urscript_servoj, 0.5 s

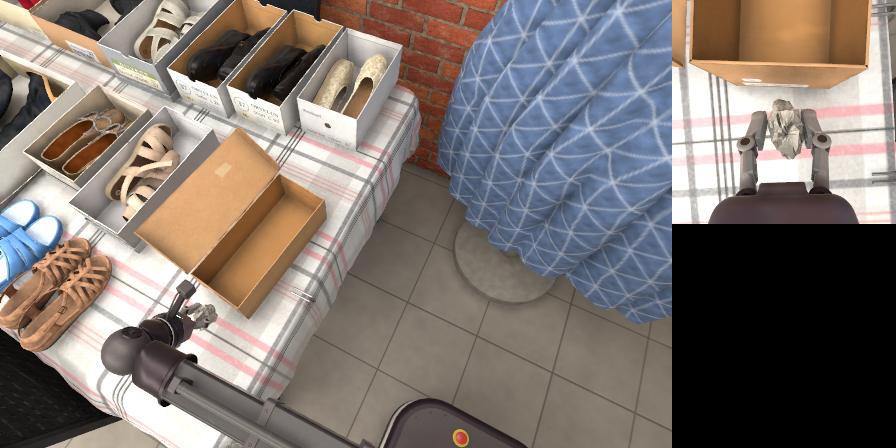R joints -92 127 127 -36 -93 -87, 133 729 79, 58 -2 -81, -3 -100 0, 32. Torso joints 477. Camera 100 374 883, 38 23 -90, 46 -89 -3
servoj([-1.6130, 0.127, 0.127, -0.6213, -1.6170, -1.5109])
rq_move(140)
set_torso([0.477])

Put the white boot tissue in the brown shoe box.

servoj([-1.6090, 0.127, 0.127, -0.6020, -1.6130, -1.5129])
rq_move(143)
set_torso([0.535])
